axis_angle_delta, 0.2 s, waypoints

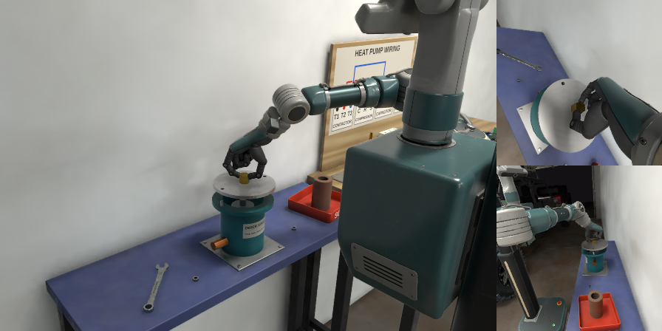R 513 -78 970, -1 0 -100, 87 50 -1, 9, tips 19 30 107, 18 62 109, 7 45 63, -10 43 56, -22 42 51. Camera -198 606 1407, 66 -65 -38, -69 -72 2

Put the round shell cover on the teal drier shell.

position: -0.4 0.7 -0.6; rotation: 0.00 -0.03 -1.00 1.6; gripper: 0.0; thumb: 0.1 2.2 -1.4; index: 0.5 -2.2 -1.5; middle: 0.0 0.0 0.0; ring: 0.0 -0.1 0.0; little: 0.1 0.0 0.0
